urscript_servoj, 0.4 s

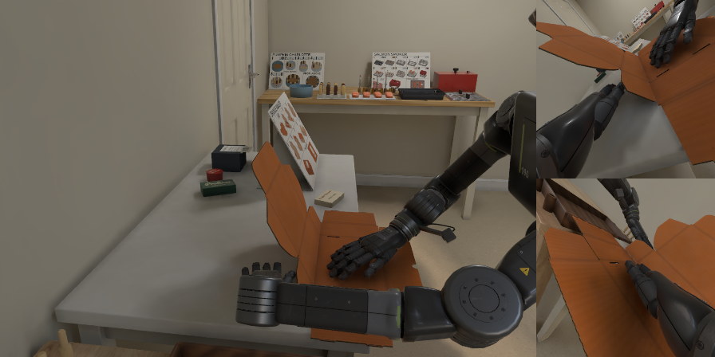R joints 32 26 -63 121 1 -62 41, 407 32 765, 27 19 -94, 78 53 33, 24, tips 56 104 74, 25 139 101, 3 148 108, -18 143 100, -40 123 85. L joints 63 28 -44 44 106 -78 -85, 606 191 788, 4 -33 -94, -13 93 -34, 28, tips 56 -104 74, 27 -143 96, 4 -150 106, -18 -145 97, -40 -123 85. Torso joints 232. Base. Camera 500 881 1330, 15 -93 -35, -99 -15 -1
servoj([0.5515, 0.4474, -1.0929, 2.1178, 0.0249, -1.0885, 0.7202]) # right
rq_move(190) # right
set_thumb([0.056, 0.104, 0.074]) # right
set_index([0.025, 0.139, 0.101]) # right
set_middle([0.003, 0.148, 0.108]) # right
set_ring([-0.018, 0.143, 0.100]) # right
set_little([-0.040, 0.123, 0.085]) # right
servoj([1.1070, 0.4865, -0.7636, 0.7596, 1.8553, -1.3690, -1.4801]) # left
rq_move(181) # left
set_thumb([0.056, -0.104, 0.074]) # left
set_index([0.027, -0.143, 0.096]) # left
set_middle([0.004, -0.150, 0.106]) # left
set_ring([-0.018, -0.145, 0.097]) # left
set_little([-0.040, -0.123, 0.085]) # left
set_torso([0.232])
set_base([0.000, 0.000, 0.0000])

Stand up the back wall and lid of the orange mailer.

servoj([0.6970, 0.6131, -1.0984, 2.1192, 0.3955, -0.9165, 0.5192]) # right
rq_move(195) # right
set_thumb([0.056, 0.104, 0.075]) # right
set_index([0.027, 0.143, 0.097]) # right
set_middle([0.005, 0.141, 0.113]) # right
set_ring([-0.018, 0.144, 0.098]) # right
set_little([-0.041, 0.123, 0.085]) # right
servoj([1.0399, 0.7137, -0.7315, 0.8830, 1.9670, -1.4004, -1.4759]) # left
set_index([0.027, -0.144, 0.096]) # left
set_middle([0.004, -0.153, 0.102]) # left
set_base([0.000, 0.000, -0.0002])
